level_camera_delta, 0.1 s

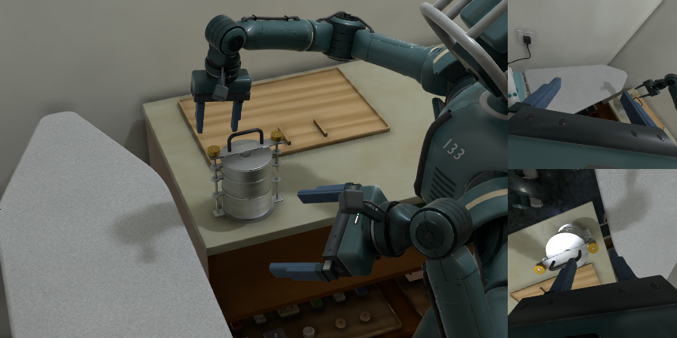R -97 962 1421, -13 99 2, -97 -12 -22, 61. L 37 749 849, -81 39 43, 34 -28 90, 110. Base. Camera 1199, -1 60 80, 100 2 0

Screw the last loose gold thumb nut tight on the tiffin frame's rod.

R511486499503500518519 L500500500 B500500500
